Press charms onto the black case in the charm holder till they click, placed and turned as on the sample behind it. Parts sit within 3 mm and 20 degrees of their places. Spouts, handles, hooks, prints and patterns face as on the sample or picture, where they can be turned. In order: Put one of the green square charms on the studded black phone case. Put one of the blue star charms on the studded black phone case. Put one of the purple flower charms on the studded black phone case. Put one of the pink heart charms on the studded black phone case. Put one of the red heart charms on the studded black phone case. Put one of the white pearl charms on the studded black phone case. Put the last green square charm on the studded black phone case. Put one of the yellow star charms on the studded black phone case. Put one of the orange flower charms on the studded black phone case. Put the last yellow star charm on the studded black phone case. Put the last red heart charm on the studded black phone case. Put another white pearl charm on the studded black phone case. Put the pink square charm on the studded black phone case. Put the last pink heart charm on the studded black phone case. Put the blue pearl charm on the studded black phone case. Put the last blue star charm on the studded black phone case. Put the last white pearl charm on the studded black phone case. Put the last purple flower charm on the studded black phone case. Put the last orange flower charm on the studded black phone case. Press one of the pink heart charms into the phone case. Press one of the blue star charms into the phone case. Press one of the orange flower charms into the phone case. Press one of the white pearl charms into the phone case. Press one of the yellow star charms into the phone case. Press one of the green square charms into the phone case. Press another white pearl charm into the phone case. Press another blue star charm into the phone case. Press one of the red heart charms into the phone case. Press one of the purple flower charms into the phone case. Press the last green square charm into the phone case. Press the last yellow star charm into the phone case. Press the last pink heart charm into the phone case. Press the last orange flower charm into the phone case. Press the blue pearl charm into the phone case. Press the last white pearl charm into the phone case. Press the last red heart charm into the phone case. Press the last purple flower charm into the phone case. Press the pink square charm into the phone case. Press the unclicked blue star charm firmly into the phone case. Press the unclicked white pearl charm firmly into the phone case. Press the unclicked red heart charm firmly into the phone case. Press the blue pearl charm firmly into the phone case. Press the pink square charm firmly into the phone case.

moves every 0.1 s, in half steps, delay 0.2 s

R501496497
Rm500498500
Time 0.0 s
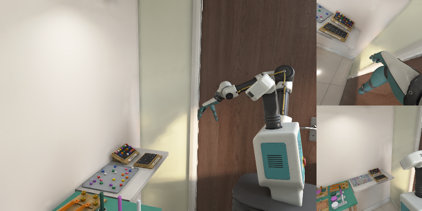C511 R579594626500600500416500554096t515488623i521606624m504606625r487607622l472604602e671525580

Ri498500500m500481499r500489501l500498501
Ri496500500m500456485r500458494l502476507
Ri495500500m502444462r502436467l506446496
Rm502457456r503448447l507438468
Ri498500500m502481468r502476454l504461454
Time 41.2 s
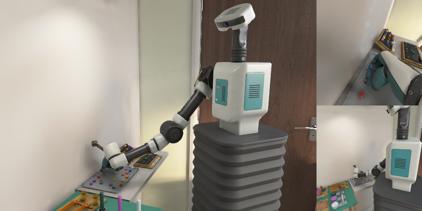C511 R426651563455588514522496597003t518533606i518558608m506543569r490541562l479540556e519591543

R549488503
R538490503
R528492501
R516494501
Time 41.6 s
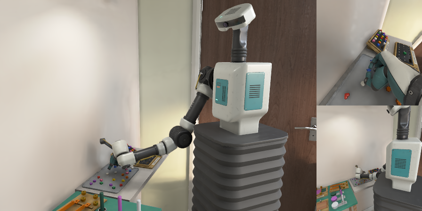C511 R436649564455588513522497597003t518533606i518558608m506543569r490541562l478540556e530599546

R511496499
hold
hold
R502498499
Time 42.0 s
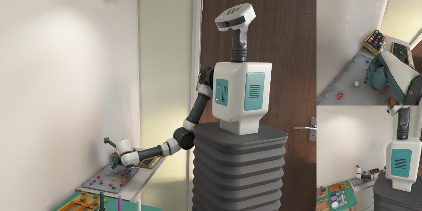C511 R440648564455588513522496597003t518533606i518558608m506543569r490541562l479540556e534601547

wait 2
R509494504
R519492510
R534490523
R549488533
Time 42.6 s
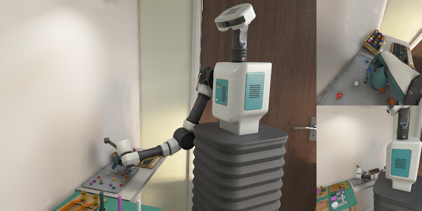C511 R440648564455588514522496597003t518533606i518558608m506543569r490541562l479540556e535601547

R566486544500498500500
R577486552
R584488557
R587492558
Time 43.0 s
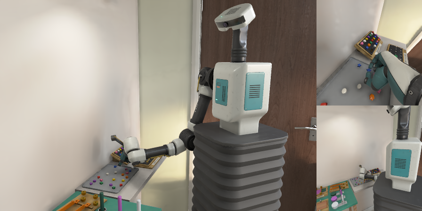C511 R450646571455588513522497598003t518533606i518558608m506543569r490541562l479540556e545605554

R590496559
R590500559500498500500
R584504557
R577506552
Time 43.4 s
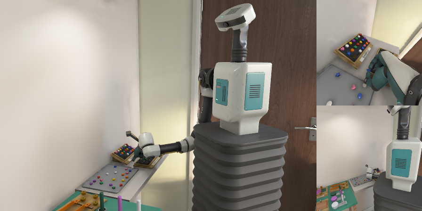C511 R468645583455588513521497598003t518533606i518558608m506543569r490541562l479540556e562607567

R564506543
R552506534502500499500
R537506523502498499500
R526504516
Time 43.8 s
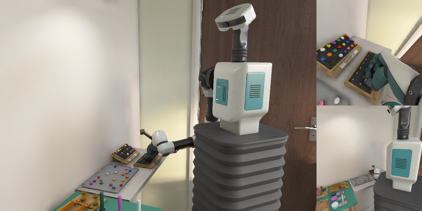C511 R484647594455588512520497598003t518533606i518558608m506543569r490541562l478540556e578603582

R514502509
R506500503
R503498501
hold
